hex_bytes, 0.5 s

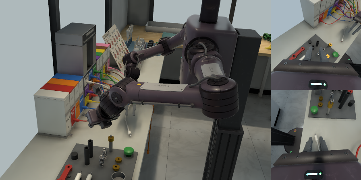R 11 739 1253, 0 81 -58, -100 0 0, 24. L -122 606 940, -34 74 57, 85 0 52, 24. Base. Camera 1620, 2 44 90, 100 -5 0

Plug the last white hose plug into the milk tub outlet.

7747C8A4F98D7DF5DEC757FD7FE7FE800800800C7B800800800
